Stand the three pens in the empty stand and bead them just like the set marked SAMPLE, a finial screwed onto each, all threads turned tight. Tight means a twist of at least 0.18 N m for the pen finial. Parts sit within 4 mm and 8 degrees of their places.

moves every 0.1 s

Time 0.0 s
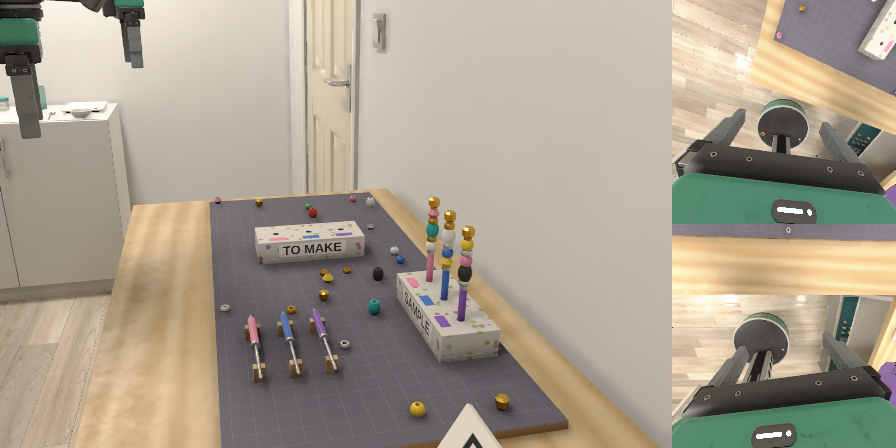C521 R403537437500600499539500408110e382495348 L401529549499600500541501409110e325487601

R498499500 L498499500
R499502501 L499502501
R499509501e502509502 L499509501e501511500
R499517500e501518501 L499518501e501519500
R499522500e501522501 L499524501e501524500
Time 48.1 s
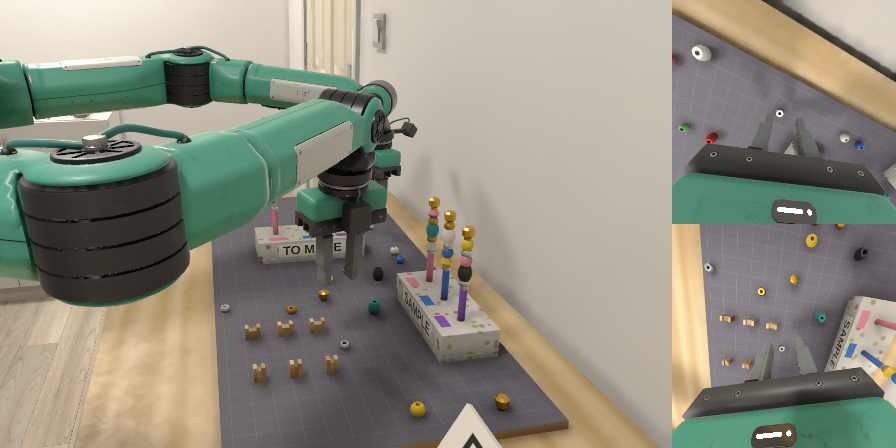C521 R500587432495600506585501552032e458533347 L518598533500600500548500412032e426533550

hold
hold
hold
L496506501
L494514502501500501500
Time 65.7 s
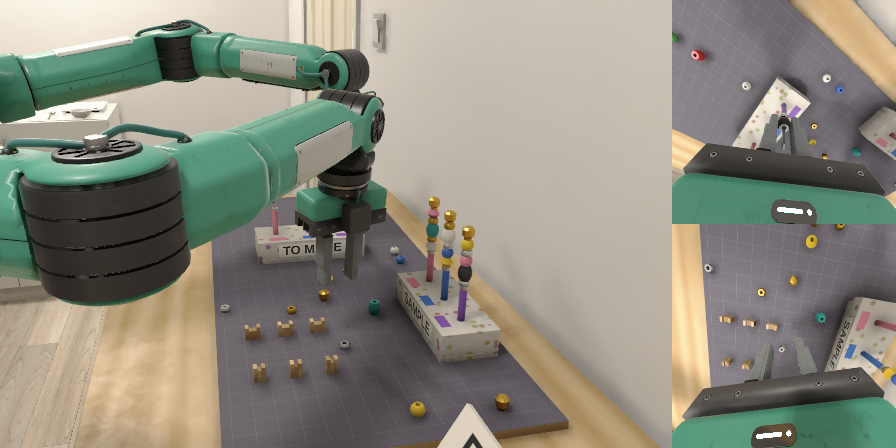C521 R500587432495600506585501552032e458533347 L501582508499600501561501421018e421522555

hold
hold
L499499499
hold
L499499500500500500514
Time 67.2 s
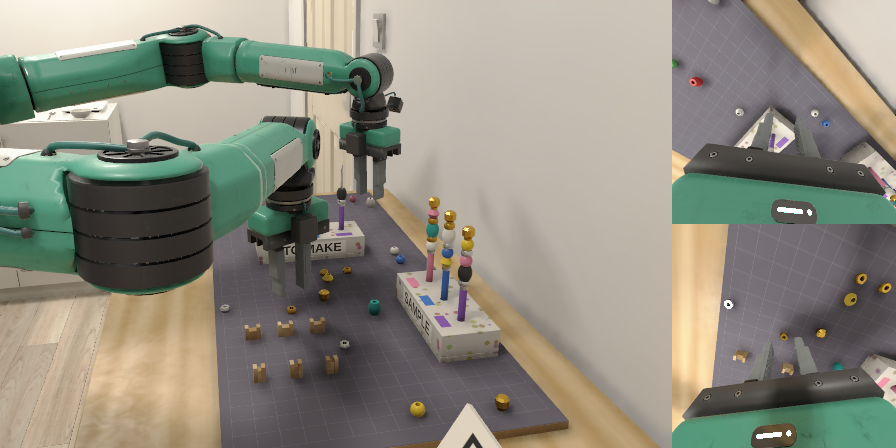C521 R483598446500600499576500565032e461536356 L516586517504600505571501430032e425524548

L525524480504490496500
L522528467505489496500
L516525467504490496500
L510518474503493497500
L505509486502496498500
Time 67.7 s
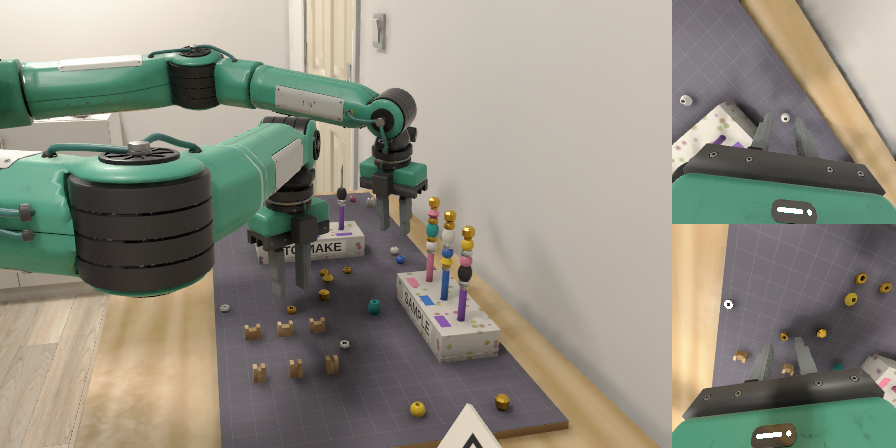C521 R483598446500600499576500565032e461536356 L526598503508599512581501442032e434531530

L501503494501498499500
hold
hold
R499507499 L498507500
R500514499 L498515501
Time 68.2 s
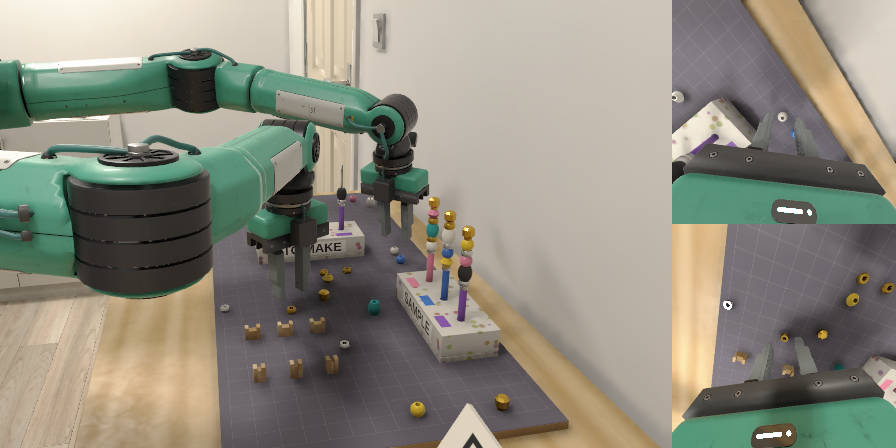C521 R482600446500600499576500565032e461537356 L526600502508599513582501443032e435532528

R500517499 L498517501
R499514500 L499514500
R498509501 L498509499
R498505501 L498505500
R499503500 L498502501
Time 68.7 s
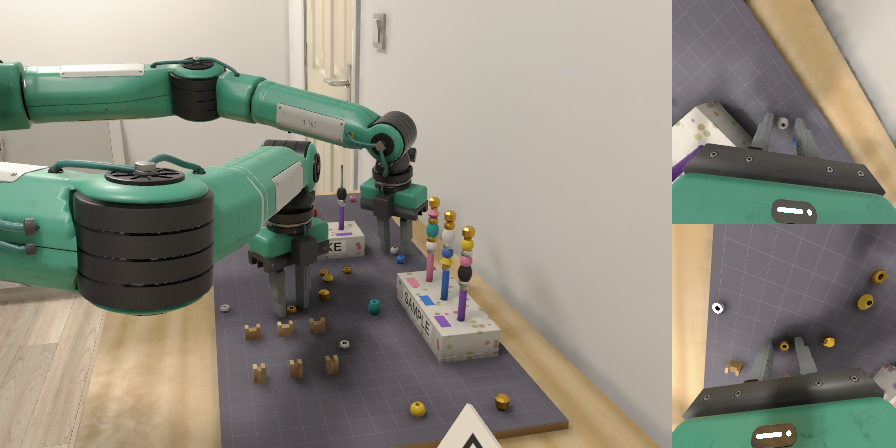C521 R483606446500600499576500565032e461541356 L526607502508599513582501443032e435536528

R499502500 L498502500
hold
hold
R499499500500500500478 L499498500500500500480
hold
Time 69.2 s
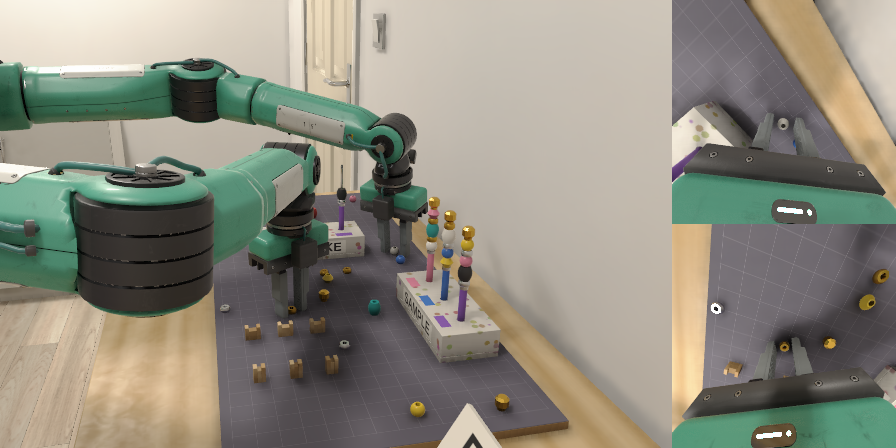C521 R483607446500600499576500565015e461541356 L526607502508599513582501443019e435537528

hold
hold
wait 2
L495489503
L492476504
L487460502500499500500
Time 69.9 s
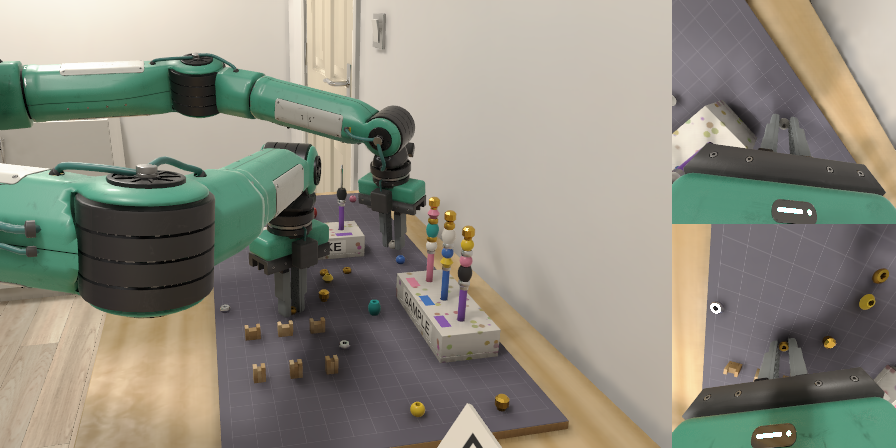C521 R483607446500600499576501565014e461541356 L525602503508599513582501443015e434533530

L483452497500498500500
L481448491500497500500
L480451485500496501500
L476457484500497501500
L471464488500497501500e490477511
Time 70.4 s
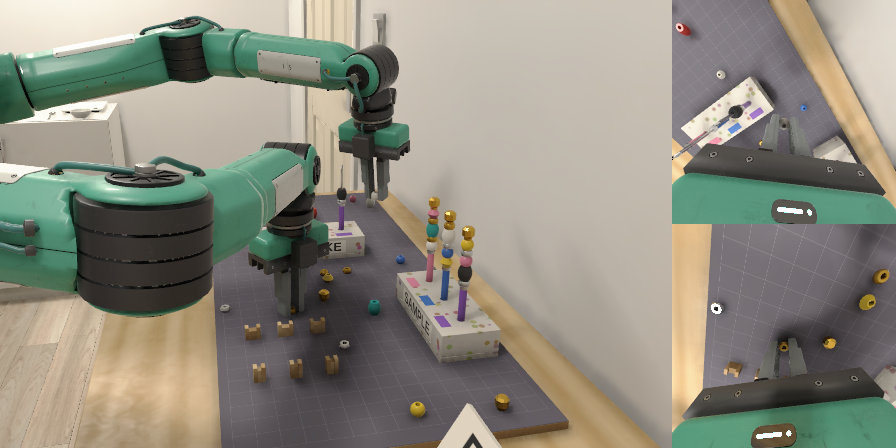C521 R483607446500600499576501565014e461541356 L515577498507599513585501447015e430518537

L462469495500497500500e485476521
L454473501500497500500e480479529
L448478506499497500500e477483534
L446482509499497501500
L445485512500497501500
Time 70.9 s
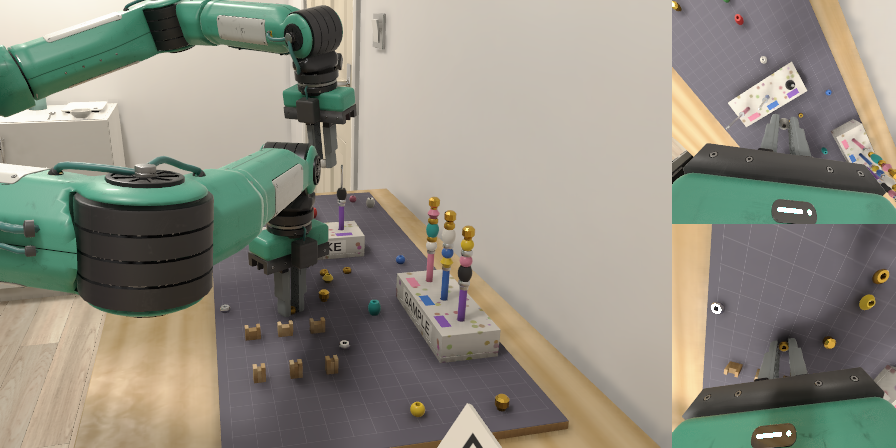C521 R483607446500600499576501565014e461541356 L491564498507599513588500452015e418507554

L448488513500497501500
L457491511500497501500
L469494508
L484497504
hold
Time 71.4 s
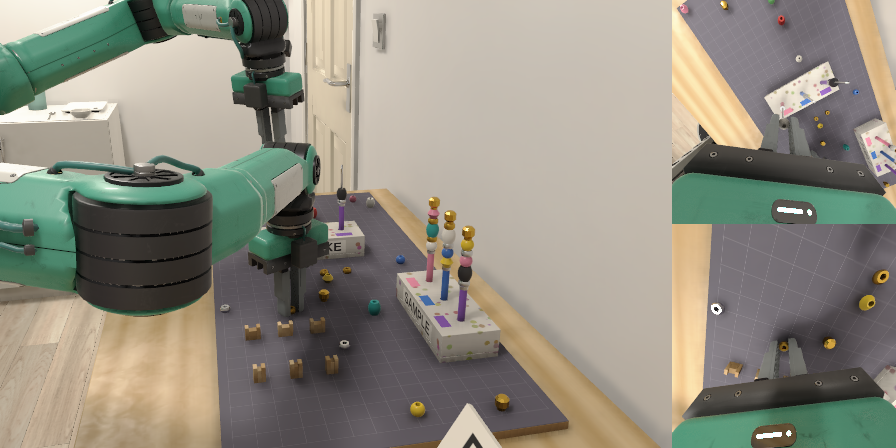C521 R483607446500600499576501565014e461541356 L472560503506599514589500455015e407504566

hold
hold
hold
L498506497
L498513495
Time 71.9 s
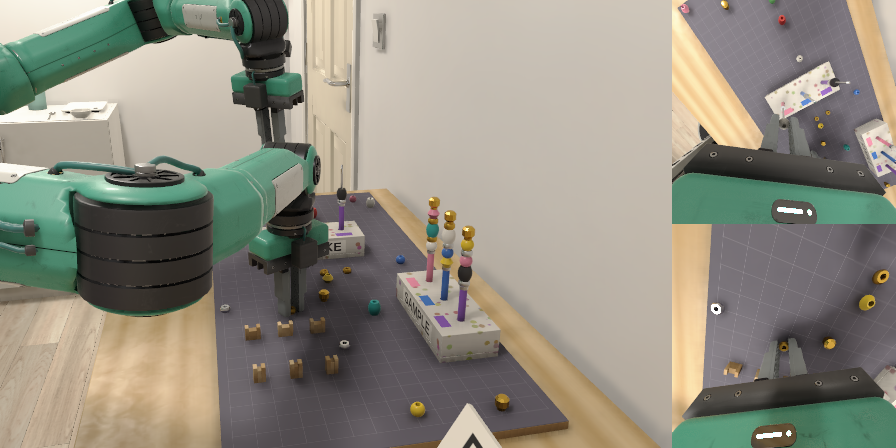C521 R483607446500600499576501565014e461541356 L472560503506599514589501455015e407504566

L499518497
L499520499e503507500
L499528500
L499533499500499499500
L499533499
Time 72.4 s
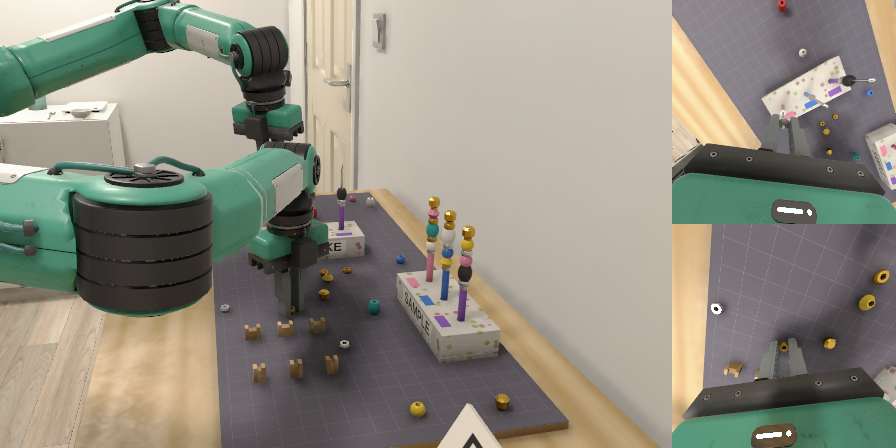C521 R483607446500600499576501565014e461541356 L472574502506599514590501456015e409510566

L499528500
L499518500
L499509500
L499504499
L499502499
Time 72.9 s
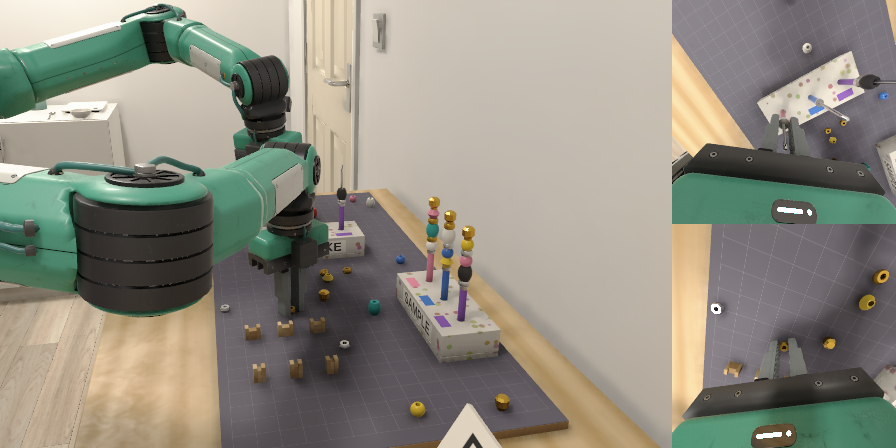C521 R483607446500600499576501565014e461541356 L472584502506599514590500456015e411514566

L499501500
hold
hold
hold
L499499499500500500517
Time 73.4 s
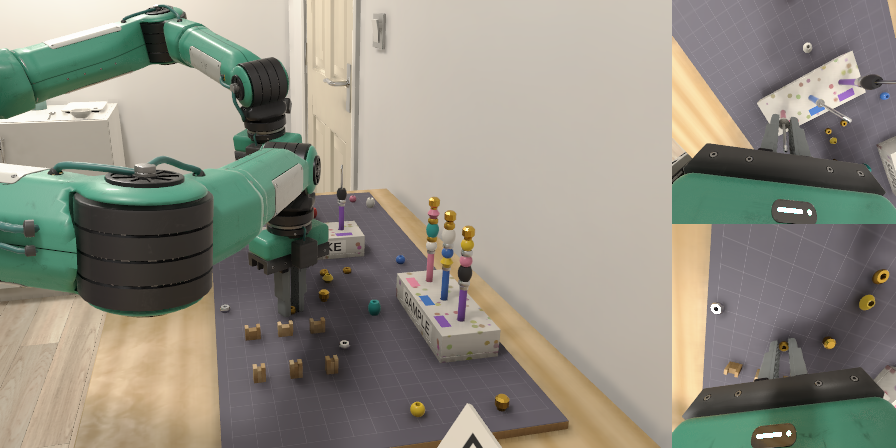C521 R483607446500600499576501565014e461541356 L472584502506599514590500456017e411515566

hold
hold
hold
hold
hold
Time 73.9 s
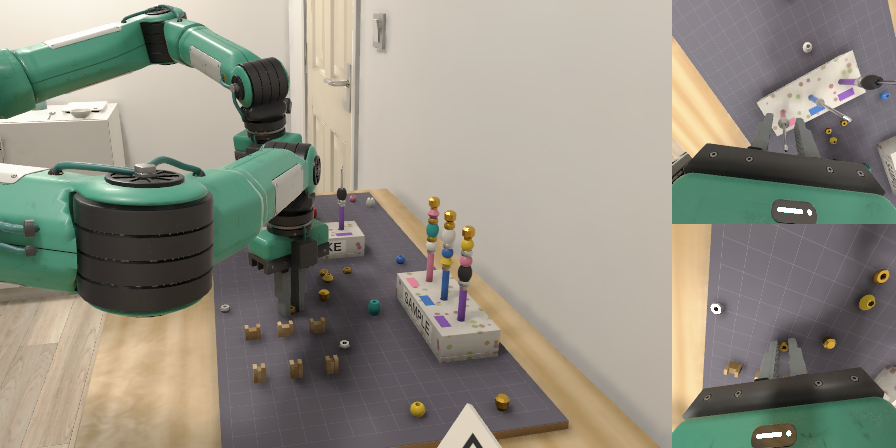C521 R483607446500600499576501565014e461541356 L472584502506599514590500456032e411515566

L497495496
L493489489
R499494500 L484486481
R499484501500499500500 L473487473499498500500e503489492
R497474509500495500500 L464492478498495501500
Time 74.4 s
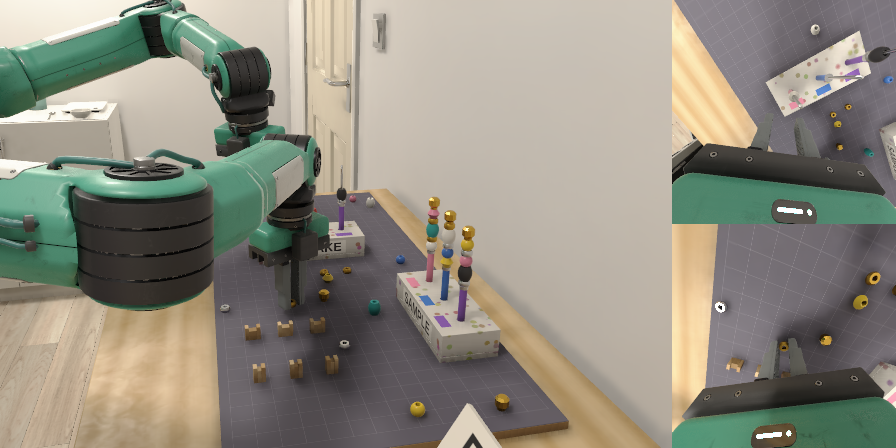C521 R483603446500600499575501566014e461540357 L464579493506599513591500458032e411511564

R494468522500488500500 L460499492498492502500
R493466533499483499500 L458505510496488502500
R492467538499482500500 L458507526495486502500
R491468540500482500500 L459508535495485501500
R491470539501481500500 L461508537495485501500e455511538
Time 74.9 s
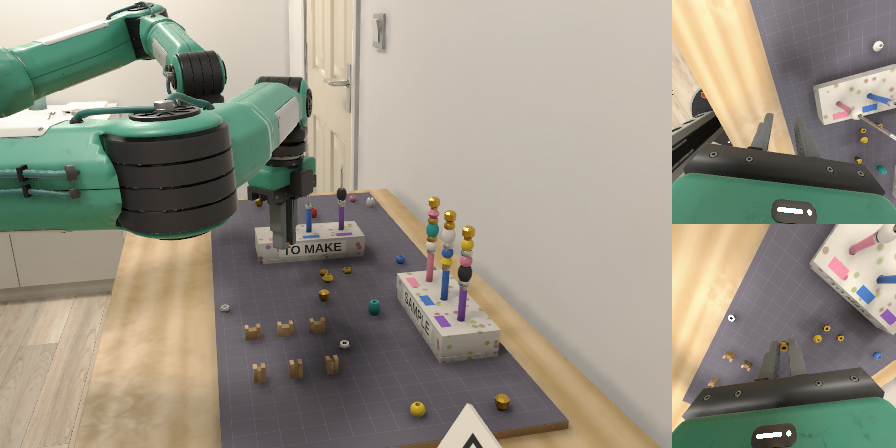C521 R479586465500600498551501586014e463532372 L442583503502600506598500480032e398513577

R491470538501481500500 L467507533496488501500e457509532
R491471538500482500500 L476504524497491501500
R492470539500481500500 L486502514499495501500
R492471539500481500500 L494501506500498501500
R492471538501482499500
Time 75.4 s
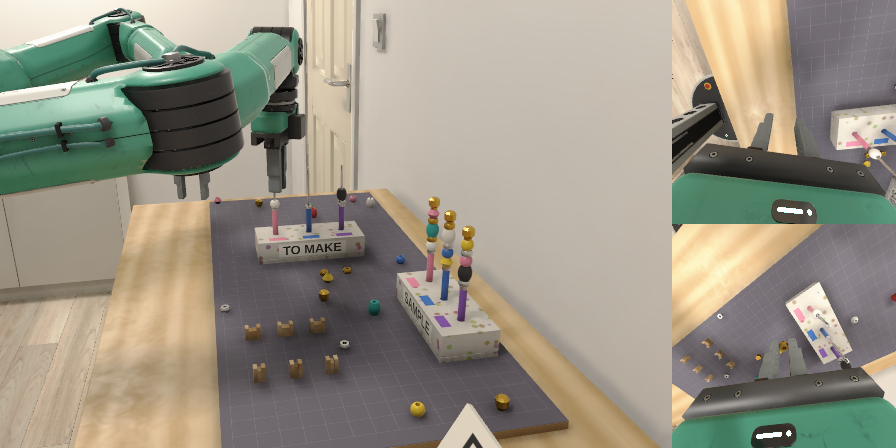C521 R475570487500600498518502598014e461524394 L433585513500600502600500492032e383517588

R491471538501482500500
R492474533501484500500
R493480525500488500500
R496487514500493499500
R498494505
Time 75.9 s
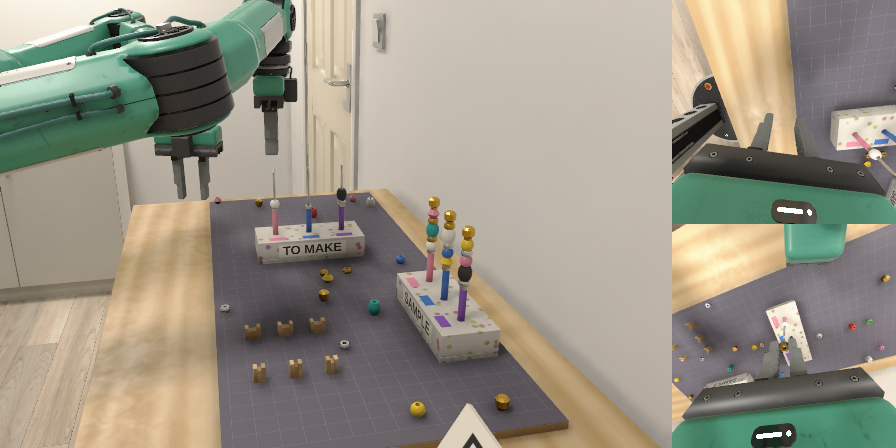C521 R472560501501600498495502600014e456518410 L433585513500600503600501491032e383517588

hold
hold
hold
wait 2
R500499498
hold
